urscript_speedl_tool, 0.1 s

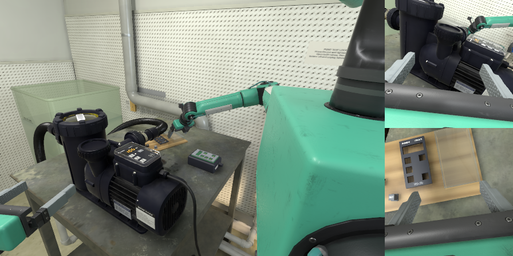R -63 460 1001, -33 82 46, 80 -1 60, 100. L -301 293 323, 15 7 99, 99 -10 -14, 110. Base. Camera 534, 2 39 92, 100 -5 0

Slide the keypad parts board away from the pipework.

speedl(in_tool([-0.042, 0.004, 0.075, 0.00, 0.00, 0.00]), a=5) # right
rq_move(23) # right
speedl(in_tool([0.000, 0.000, 0.000, 0.00, 0.00, 0.00]), a=5) # left
rq_move(0) # left
set_base([0.000, 0.000, 0.00])
